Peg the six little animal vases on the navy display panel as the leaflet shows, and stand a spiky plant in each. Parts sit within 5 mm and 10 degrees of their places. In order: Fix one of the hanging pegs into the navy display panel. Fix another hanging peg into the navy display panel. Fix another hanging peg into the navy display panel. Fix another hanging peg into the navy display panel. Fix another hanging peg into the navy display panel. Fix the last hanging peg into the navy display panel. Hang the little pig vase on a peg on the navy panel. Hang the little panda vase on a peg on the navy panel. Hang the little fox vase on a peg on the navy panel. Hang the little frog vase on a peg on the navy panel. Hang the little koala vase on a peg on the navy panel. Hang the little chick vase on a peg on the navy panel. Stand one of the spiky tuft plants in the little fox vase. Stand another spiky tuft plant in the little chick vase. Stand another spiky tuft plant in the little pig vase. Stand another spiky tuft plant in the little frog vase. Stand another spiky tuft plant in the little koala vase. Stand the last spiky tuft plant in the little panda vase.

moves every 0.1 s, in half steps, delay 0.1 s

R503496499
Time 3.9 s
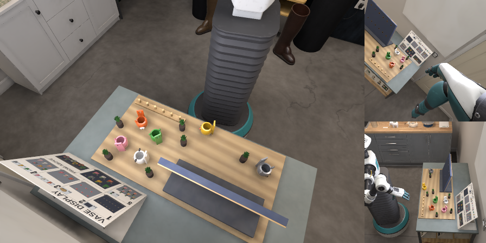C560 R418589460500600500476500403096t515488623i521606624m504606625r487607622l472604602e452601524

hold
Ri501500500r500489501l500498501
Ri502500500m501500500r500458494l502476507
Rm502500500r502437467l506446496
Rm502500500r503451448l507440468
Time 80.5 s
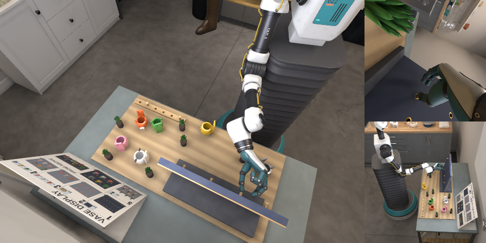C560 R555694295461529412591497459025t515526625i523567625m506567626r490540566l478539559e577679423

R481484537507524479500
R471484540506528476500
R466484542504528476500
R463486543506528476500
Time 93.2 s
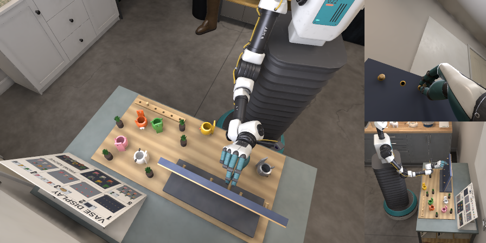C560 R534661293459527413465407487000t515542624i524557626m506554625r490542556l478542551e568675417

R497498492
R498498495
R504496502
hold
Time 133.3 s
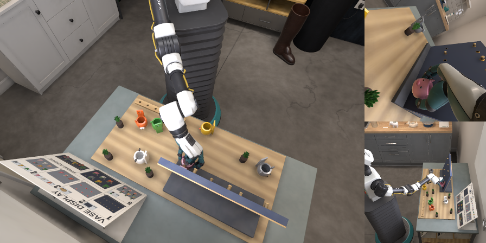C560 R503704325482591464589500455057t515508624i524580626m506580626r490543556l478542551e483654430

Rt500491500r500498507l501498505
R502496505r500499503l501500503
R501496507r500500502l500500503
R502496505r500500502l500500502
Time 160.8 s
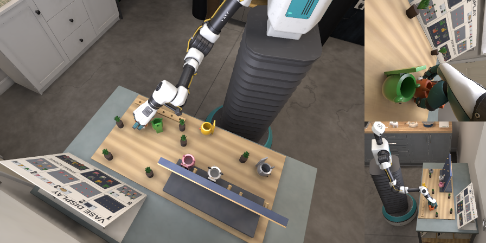C560 R449719379459588524449500414047t515513624i523575626m506575625r490540557l478541552e518670460

R505494504498450499500
R505494504498448499500
R505496504500450500500r500501499
R504496506500452500500
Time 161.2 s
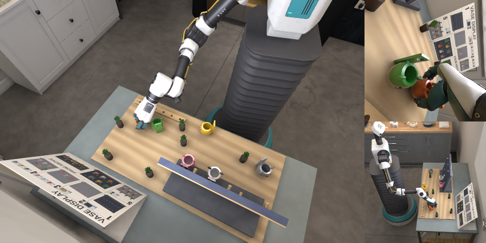C560 R449718379454588510478500402047t515513624i523575626m506575625r490541557l478541552e513666468

R503498503500456500500
R503500503500466500500t499512499r499501499
R502502501500480500500
R502504501
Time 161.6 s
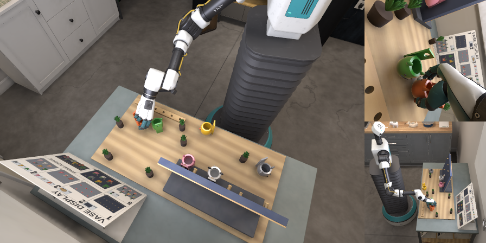C560 R450719379453588495511500401047t515513625i523575626m506575625r490542556l478541551e506659474

R502502501
R504502502
hold
hold
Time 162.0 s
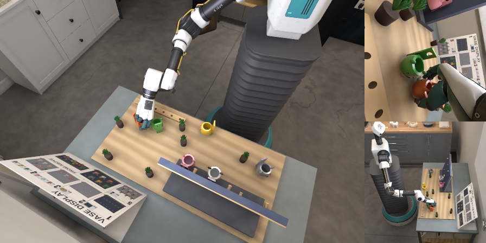C560 R450720379453588494512500401047t515513625i523575626m506575625r490543556l478541551e507660474

R503496499501500498500
hold
R502496501500500500500
hold
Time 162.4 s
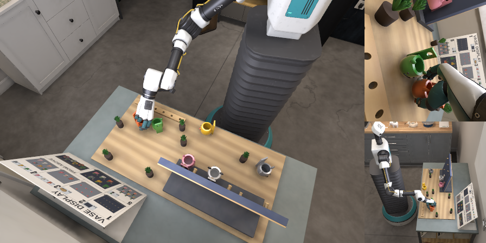C560 R450720379454588495512500401047t514513625i523575626m506575625r490543556l478541551e506660474

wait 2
R503496499t501509499i500496499m500496499
Rt500503500i500499500m500499500
Rt500499500i500501500m500501500
Rt500497500i500503500m500503500
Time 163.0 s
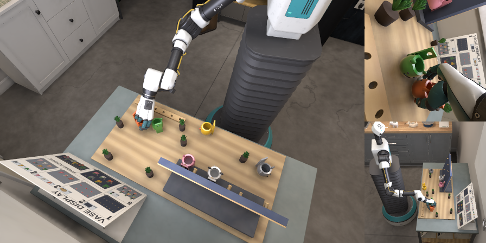C560 R450720379453588494512500401049t515512625i524576626m506576626r490543556l478541551e506660474

Rt500495500i500505500m500505500
Rt500484500i500518500m500517500r500500503l500499502
Ri500519500m500519500r500499503l501498505
Rt500491499r500498507l500499504
Rr500499504
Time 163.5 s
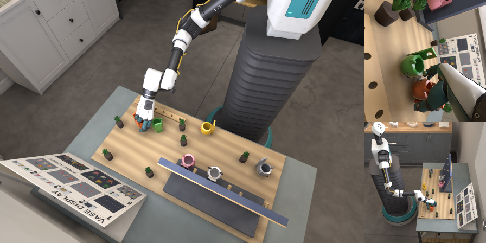C560 R450720379453588494512500401080t514498625i524593626m506592626r490542558l478540554e506660473

R503494499r500500504l500500502
R508484497502504501500r500500502
R512472492501510503500r500500502l501500502
R515470491502522505500r500500502
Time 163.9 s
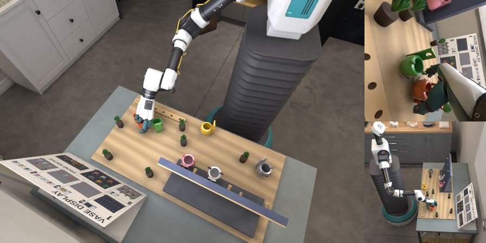C560 R450719379453588495511500401086t514496624i524597626m506597626r490541563l478540557e506660474

R515474491503532508500l501500501
R516478490502538510500l500500501
R516480490501538512500r500499501
R518484490501538512500l500499501
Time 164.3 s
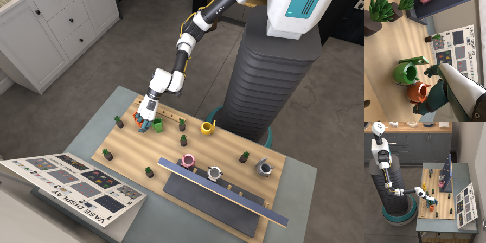C560 R453714378449586506490502400087t514496624i524597626m506597626r490541565l478540559e511665471

R517486492501536512500
R510494493502530510500
R503502497501522507500
R500502500500512504500
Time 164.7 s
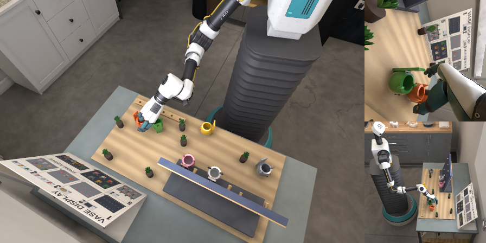C560 R455712377447582520466501406087t514496624i524597626m506597626r490540566l478539560e520672463

hold
R502498501
hold
hold
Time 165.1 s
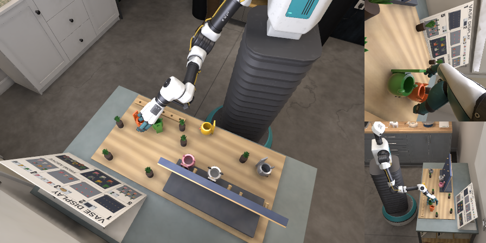C560 R455712377446581523461500408087t514496624i524597626m506597626r490540566l478539560e522673461

hold
R496508505499496502500t501507501i500496500m500496500
R489522510499494502500
R483528512500494500500t500506500i500496500m500496500
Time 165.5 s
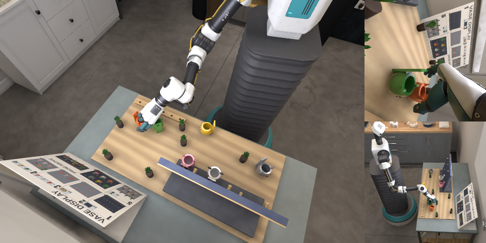C560 R454714377445581522462500407081t515499625i524594626m506595626r490540566l478539560e522673461

R485524509500496500500t500503500i500496500m500495500
R489518506t500503500i500496500m500495500
R492512503500498500500t500504500i500496500m500495500
R495506502i500496500m500495500
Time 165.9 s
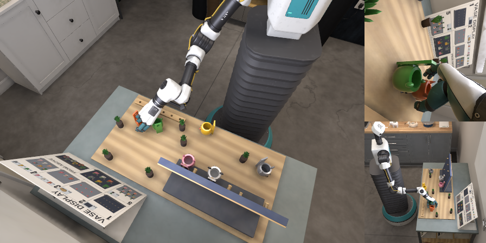C560 R451720379445581521465500406069t515505625i524589626m506589626r490540566l478539560e521672462

R497502501t500503500i500496500m500495500
R499500502t500504500i500496500m500495500
Ri500496500m500495500
Rt500503500i500496500m500495500
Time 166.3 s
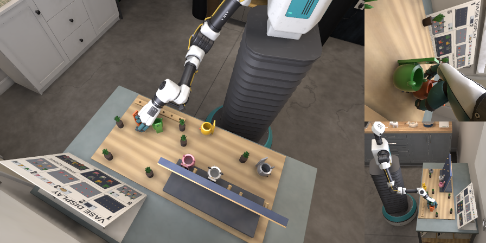C560 R450721379445581521465500406059t515509625i524584626m506582626r490540566l478539560e521672462

Rt500504500i500496500m500495500
Rt500504500i500495500m500494500
Rt500504500i500495500m500494500
Rt500504500i500495500m500500499
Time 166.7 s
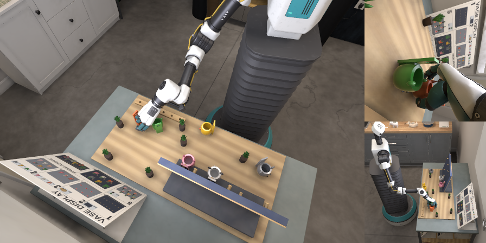C560 R450721379445581521465500406050t515513625i523578626m506577626r490540566l478539560e521672462

Rt500499500i500494500
Rt500501500i500499500m500498500
Rt500506499i500498499m500495499r500500499l501500499
Rt501511499i500496499m500493499r500500497l501501497
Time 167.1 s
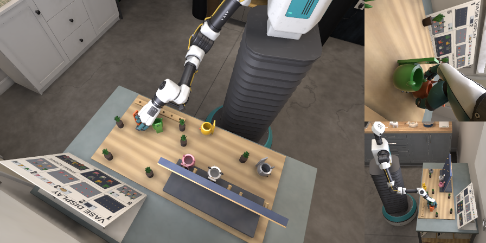C560 R450720379445581521465500406049t515513625i524576626m506577625r490540566l478539559e521672462

Rt501513498i499495499
R503494499m500494499r500500497l501500497
R503482499i499494500m500493499r500500497l501500498
R500466496499498502500t500512499i500494499l500500498
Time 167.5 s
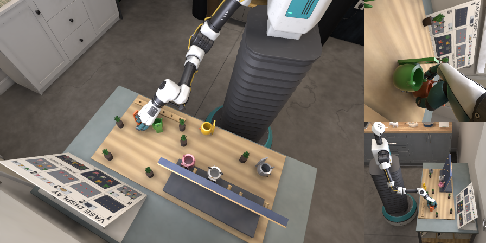C560 R450720379445581521465500406047t516514624i523576625m506576626r490540562l479539556e521672462

R491452481502490501500i500493499r500500497l500500498
R489444462503480499500
R503436444503470497500i499495499r500501497l500501498
R526434433504466495500
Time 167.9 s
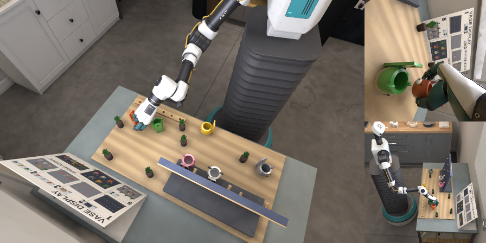C560 R448711374443581516474501403047t516513624i524575625m506576626r490540559l479540554e517670461

R550438433504462495500
R568444436504462495500r500501498l500501498
R583454447503462493500
R594460452504462491500
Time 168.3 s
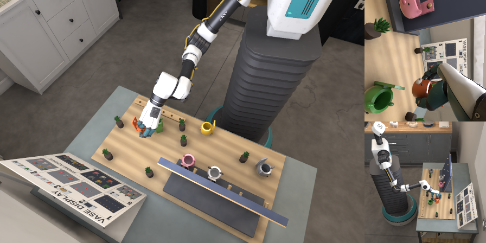C560 R459699359443582503501505400047t516514624i523575625m506576626r490541557l478541551e516668454

R601470462504462491500m500493498r500502499
R605474466504462491500
R607480472504462491500
R609482472502464490500
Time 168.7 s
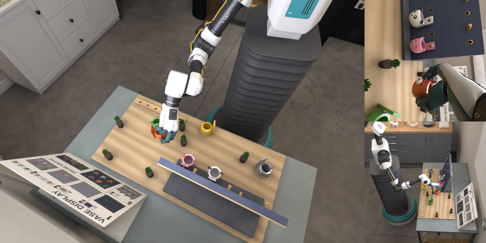C560 R480694351449586491529507405047t516514624i523575625m506576626r490543556l478541551e521671449

R610486475502464490500
R610488475502464490500
R611492473502464490500
R608494470500464489500
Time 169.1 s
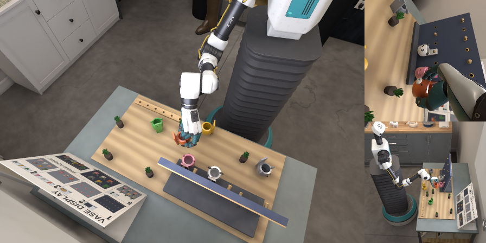C560 R505692344460589479556505418047t516514624i523575625m506576626r490543556l478541551e533676441

R605498466500464489500
R605502462500464489500t498513499
R603508456501464492500
R600510453500464491500
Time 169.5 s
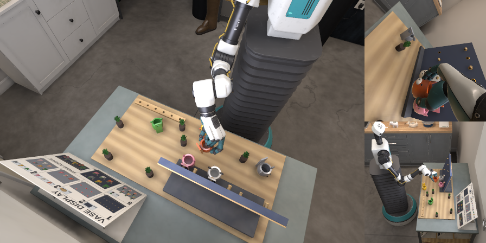C560 R527693335473592470576501435047t515514625i523575625m506576626r490543556l478541551e546676431

R595512446500464491500
R588516441500464491500
R582518434499464493500
R574518433498464495500t501513499i500495500
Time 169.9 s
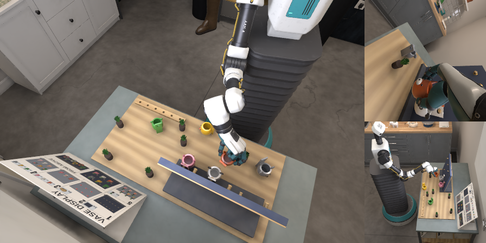C560 R546697322487593465590496457047t514514625i523575625m506576626r490543556l478541551e556671418

R562514436498468495500
R547512444498472495500
R526510452499480497500
R508506462498488499500
